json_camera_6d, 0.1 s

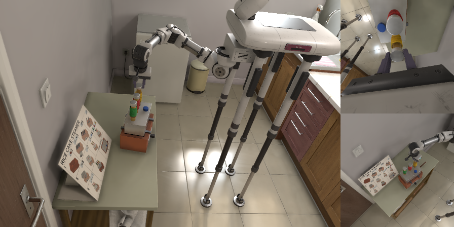R -168 -152 1415, -13 60 78, -99 -6 -12, 34. Base. Camera 1113, 12 -77 -62
{"arm": {"position": [-0.168, -0.152, 1.415], "rotation": [0.027, 0.794, -0.607, -0.991, -0.060, -0.123], "gripper": 0.034}, "base": [0.000, 0.000, 0.000]}

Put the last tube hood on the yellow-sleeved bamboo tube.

{"arm": {"position": [-0.168, -0.148, 1.419], "rotation": [0.027, 0.794, -0.607, -0.991, -0.060, -0.123], "gripper": 0.031}, "base": [0.000, 0.000, 0.000]}
